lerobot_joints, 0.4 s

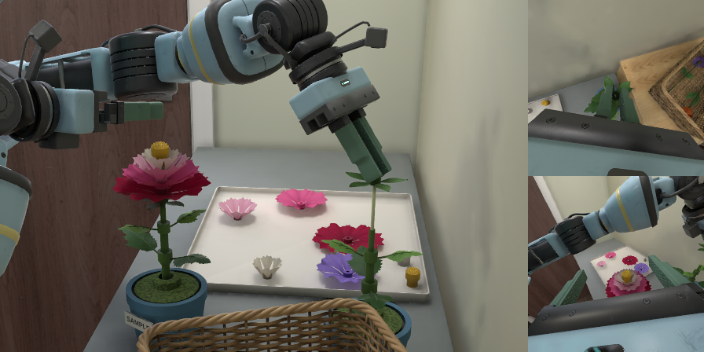R joints 94 35 -30 138 -109 65 21, 418 -35 351, 43 88 -21, 90 -42 10, 110. L joints 133 -8 -70 32 -107 73 12, 741 -45 292, 54 -28 -79, -47 -88 0, 14. Torso joints 363. Camera 741 -951 619, -14 93 -35, 99 15 0
{"right_j1.pos": 93.6, "right_j2.pos": 34.9, "right_j3.pos": -29.9, "right_j4.pos": 138.0, "right_j5.pos": -109.1, "right_j6.pos": 65.4, "right_j7.pos": 20.9, "right_grip.pos": 100, "left_j1.pos": 132.8, "left_j2.pos": -7.9, "left_j3.pos": -70.1, "left_j4.pos": 31.7, "left_j5.pos": -106.8, "left_j6.pos": 73.3, "left_j7.pos": 11.9, "left_grip.pos": 13, "t1.pos": 363.4}

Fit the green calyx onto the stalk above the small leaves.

{"right_j1.pos": 93.6, "right_j2.pos": 34.9, "right_j3.pos": -29.9, "right_j4.pos": 138.0, "right_j5.pos": -109.1, "right_j6.pos": 65.4, "right_j7.pos": 20.9, "right_grip.pos": 100, "left_j1.pos": 132.4, "left_j2.pos": -7.6, "left_j3.pos": -70.3, "left_j4.pos": 32.4, "left_j5.pos": -107.0, "left_j6.pos": 73.1, "left_j7.pos": 12.3, "left_grip.pos": 9, "t1.pos": 363.4}
